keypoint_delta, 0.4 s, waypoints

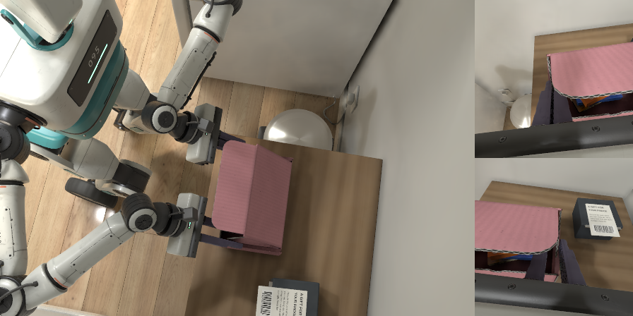R 5 1138 114, 75 65 -13, -19 2 -98, 20. L 41 1137 318, 77 63 -12, -15 -1 -99, 2. Base. Camera 1262, 1 97 26, 100 -1 0

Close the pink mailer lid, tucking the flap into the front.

R496497501500501499499501499 L500500501501500503500500494 B500500500
